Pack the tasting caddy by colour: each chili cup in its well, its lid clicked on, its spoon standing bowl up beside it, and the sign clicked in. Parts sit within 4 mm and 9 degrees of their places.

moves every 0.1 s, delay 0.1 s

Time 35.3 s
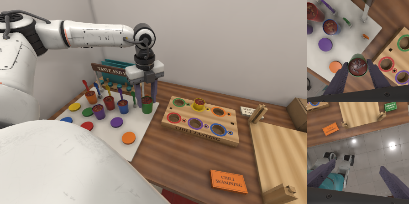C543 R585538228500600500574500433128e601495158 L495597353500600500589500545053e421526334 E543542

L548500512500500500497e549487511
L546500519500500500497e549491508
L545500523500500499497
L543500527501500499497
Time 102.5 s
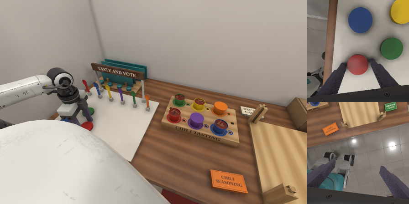C543 R585538228500600500574500433128e601495158 L421629345500600500505500600072e379553284 E543542

hold
hold
hold
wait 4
L500491500500500500490
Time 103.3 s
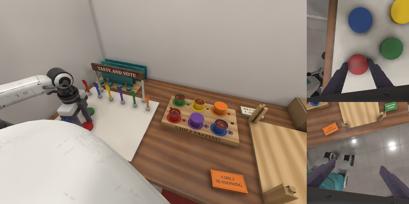C543 R585538228500600500574500433128e601495158 L421629345500600500505500600059e379553284 E543542

L501479500
L506467500e500499502
L512458501e502499509
L523457502e504496518
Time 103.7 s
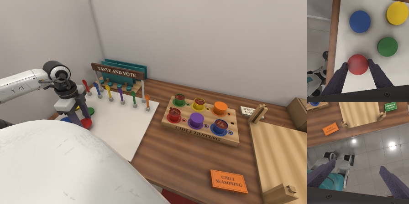C543 R585538228500600500574500433128e601495158 L422621345500600500505500600059e379552284 E543542

L533463503e509492530
L542473504e512490536
L548482504e516487540
L551490505e519483541
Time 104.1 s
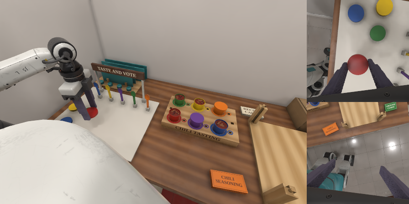C543 R585538228500600500574500433128e601495158 L439604346499600500505500600059e384548300 E543542

L552496504e523483540
L552499504
L552499505
L552500504
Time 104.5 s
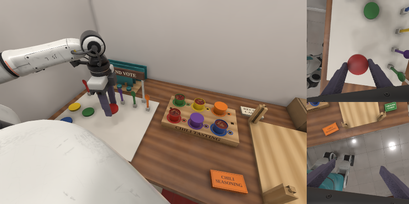C543 R585538228500600500574500433128e601495158 L459602348499600500505501600059e393541314 E543542

L552500505
L552500505
L552500505
L552500504
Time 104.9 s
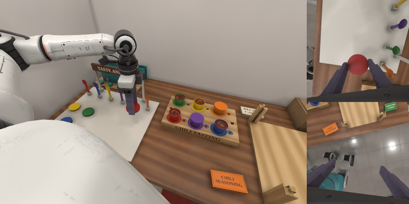C543 R585538228500600500574500433128e601495158 L484602350499600499505501600059e415532332 E543542

L552500504e547485519
L552501504e549488516
L552502505e550494513
L550506504e549496509
